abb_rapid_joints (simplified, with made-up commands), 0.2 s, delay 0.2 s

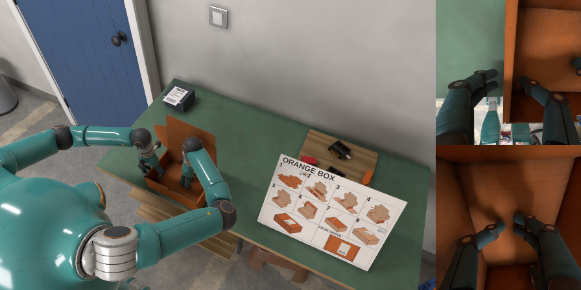R joints 63 44 -56 88 -108 86 54, 481 -157 20, -7 9 -99, -100 4 7, 12, tips 0 -14 144, 12 16 147, -12 15 147. L joints 69 22 -59 89 -121 94 -22, 439 -12 39, 1 -4 -100, -6 -100 4, 36, tips 0 27 145, 12 -26 146, -12 -26 146. Torso joints 468. Base. Camera -98 -562 1161, 56 27 -79, 44 -90 1
T_ROB_R: MoveAbsJ [63.4,44.1,-56.1,87.5,-107.8,85.7,53.7], v10, fine, tool0;
T_ROB_R: g_MoveTo 11.9;
T_ROB_R: Set_thumb [0.0,-13.5,144.4];
T_ROB_R: Set_index [11.5,15.6,146.7];
T_ROB_R: Set_middle [-11.5,15.3,146.7];
T_ROB_L: MoveAbsJ [68.8,22.1,-58.5,88.6,-120.8,94.4,-21.6], v10, fine, tool0;
T_ROB_L: g_MoveTo 35.9;
T_ROB_L: Set_thumb [0.0,27.3,145.3];
T_ROB_L: Set_index [11.5,-25.7,146.4];
T_ROB_L: Set_middle [-11.5,-25.6,146.5];
Set_torso [467.9];
Set_base [0.0,0.0,0.0];

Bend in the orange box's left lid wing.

T_ROB_R: MoveAbsJ [63.1,43.9,-56.5,86.6,-107.7,85.5,53.0], v50, fine, tool0;
T_ROB_R: g_MoveTo 15.4;
T_ROB_R: Set_thumb [0.0,-17.1,145.9];
T_ROB_R: Set_index [11.5,15.1,146.8];
T_ROB_R: Set_middle [-11.5,15.0,146.6];
T_ROB_L: MoveAbsJ [66.3,30.1,-46.3,97.8,-111.2,92.5,-20.5], v300, fine, tool0;
T_ROB_L: Set_thumb [0.0,27.2,145.4];
T_ROB_L: Set_index [11.5,-25.4,146.0];
T_ROB_L: Set_middle [-11.5,-25.4,146.5];
Set_torso [466.7];
Set_base [0.2,0.0,0.0];
